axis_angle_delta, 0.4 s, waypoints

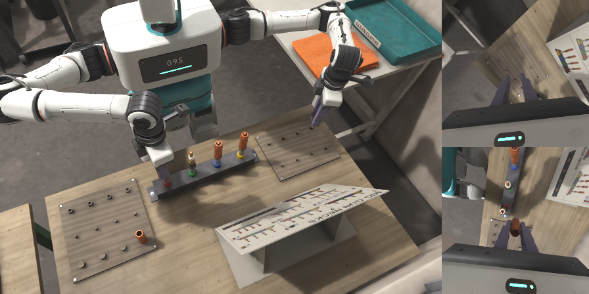R 420 -133 229, 0 -1 -100, 99 13 0, 25. L 380 395 168, 0 0 -100, 87 -48 0, 29. Base. Camera 831 -149 991, -47 22 -85, 37 93 3

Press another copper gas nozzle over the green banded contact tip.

right position: -4.9 9.0 2.5; rotation: 0.93 0.37 0.07 0.4; gripper: 0.0
left position: 0.0 0.0 0.0
base: 0.0 0.0 0.0
